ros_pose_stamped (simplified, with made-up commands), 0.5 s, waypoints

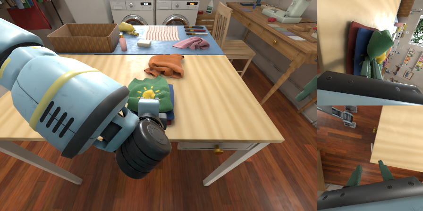R 412 -323 980, 0 -1 -100, 91 42 0, 48. L 500 31 859, 86 2 -51, 51 -5 86, 6. Base. Camera 232 1 1173, 67 1 -74, 2 -100 0
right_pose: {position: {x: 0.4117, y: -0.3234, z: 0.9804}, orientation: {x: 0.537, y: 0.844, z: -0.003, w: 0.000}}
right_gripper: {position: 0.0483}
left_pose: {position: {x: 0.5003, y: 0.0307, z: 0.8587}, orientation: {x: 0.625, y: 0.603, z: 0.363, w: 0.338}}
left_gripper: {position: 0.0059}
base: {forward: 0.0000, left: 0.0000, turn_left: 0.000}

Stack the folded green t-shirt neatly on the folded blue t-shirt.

right_pose: {position: {x: 0.4118, y: -0.3231, z: 0.9806}, orientation: {x: 0.536, y: 0.844, z: -0.003, w: 0.001}}
left_pose: {position: {x: 0.5044, y: 0.0301, z: 0.8653}, orientation: {x: 0.625, y: 0.603, z: 0.364, w: 0.338}}
left_gripper: {position: 0.0233}
base: {forward: 0.0002, left: 0.0000, turn_left: 0.000}
